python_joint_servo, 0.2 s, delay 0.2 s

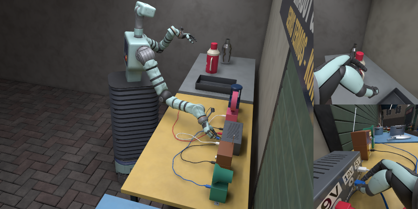R joints 22 23 61 70 -17 -51 108, 367 -779 41, 63 -44 -64, -57 -82 0, 4, tips 15 25 105, 14 46 105, 6 37 53. L joints 48 38 -18 131 60 -121 154, 519 146 350, 60 -60 -53, -71 -71 0, 32, tips 13 -9 104, 12 -70 105, 5 -37 62. Torso joints 284. Base. Camera -270 -2039 1033, 18 85 -49, 98 -21 1
right.servo_j([0.391, 0.410, 1.070, 1.216, -0.293, -0.897, 1.886])
right.gripper.move(0.004)
right.move_thumb(0.015, 0.025, 0.105)
right.move_index(0.014, 0.046, 0.105)
right.move_middle(0.006, 0.037, 0.053)
left.servo_j([0.836, 0.663, -0.306, 2.292, 1.052, -2.109, 2.686])
left.gripper.move(0.032)
left.move_thumb(0.013, -0.009, 0.104)
left.move_index(0.012, -0.070, 0.105)
left.move_middle(0.005, -0.037, 0.062)
torso.move(0.284)
base.move(0.000, 0.000, 0.000)

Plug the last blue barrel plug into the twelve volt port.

right.servo_j([0.410, 0.437, 1.064, 1.159, -0.314, -0.875, 1.896])
right.gripper.move(0.000)
right.move_thumb(0.015, 0.035, 0.102)
right.move_index(0.014, 0.038, 0.102)
right.move_middle(0.006, 0.038, 0.053)
left.servo_j([0.838, 0.661, -0.308, 2.289, 1.050, -2.108, 2.685])
left.move_thumb(0.013, -0.008, 0.104)
